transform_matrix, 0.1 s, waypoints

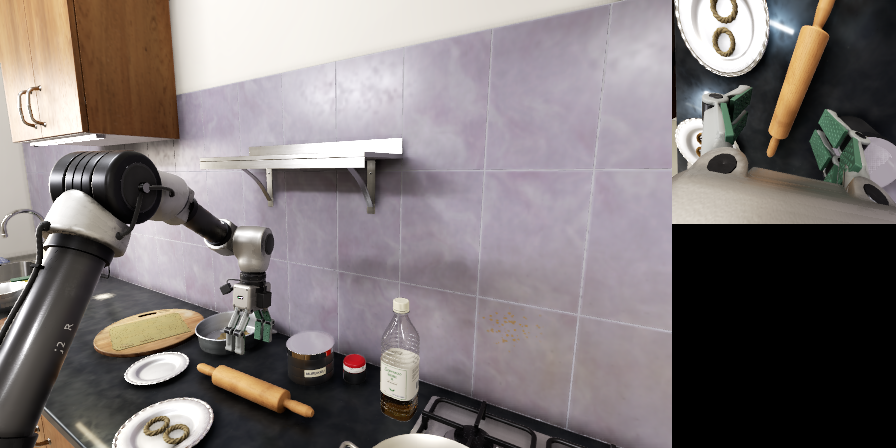R 740 196 1003, -14 -5 -99, 94 30 -15, 86. Camera 344 -541 1426, 68 72 -16, 73 -69 -1
matrix: -0.306 0.941 -0.142 0.740 0.952 0.302 -0.051 0.196 -0.005 -0.151 -0.989 1.003; gripper: 0.086

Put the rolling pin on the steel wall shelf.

matrix: -0.283 0.949 -0.142 0.753 0.959 0.280 -0.043 0.208 -0.001 -0.149 -0.989 0.960
